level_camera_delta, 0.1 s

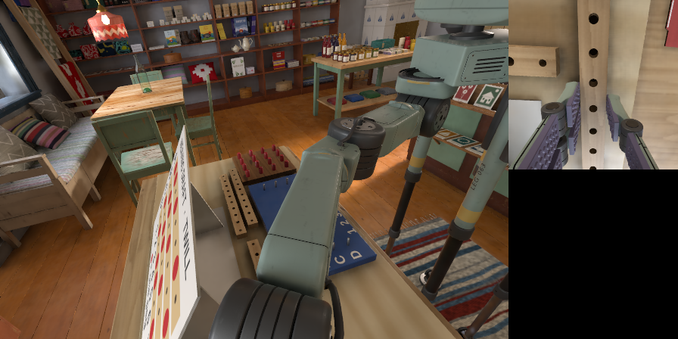R -7 430 71, 0 100 -1, 31 -1 -95, 26. Base. Camera 472, -6 54 84, 99 11 0

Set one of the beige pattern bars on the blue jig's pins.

R500498500500500500488
